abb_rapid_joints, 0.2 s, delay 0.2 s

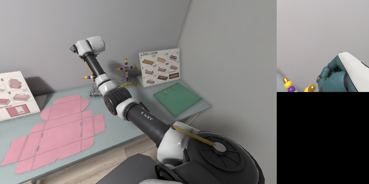R joints 72 -7 54 -4 -66 7, 785 -146 308, 33 9 -94, 94 -2 33, 0, tips 29 53 84, 16 54 126, 6 44 81, -10 40 74, -24 39 71. Torso joints 305. Base. Head -35 41. Camera 94 -51 628, 56 -43 -70, -58 -81 4
MoveAbsJ [72.1,-7.3,53.9,-3.9,-65.7,7.0], vmax, fine, tool0;
g_MoveTo 0.0;
Set_thumb [29.4,53.4,83.6];
Set_index [16.4,54.4,126.1];
Set_middle [5.9,44.3,80.7];
Set_ring [-10.2,40.4,73.9];
Set_little [-23.9,39.2,70.8];
Set_torso [305.3];
Set_base [0.0,0.0,0.0];
Set_head [-35.5,41.3];

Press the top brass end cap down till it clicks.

MoveAbsJ [71.4,-7.3,54.1,-4.0,-65.3,6.9], vmax, fine, tool0;
Set_thumb [21.5,43.8,80.5];
Set_index [16.6,48.3,124.7];
Set_middle [6.0,43.8,74.4];
Set_ring [-10.3,39.8,66.9];
Set_little [-22.2,38.5,60.3];
Set_base [0.0,-0.1,0.0];
Set_head [-35.6,41.4];
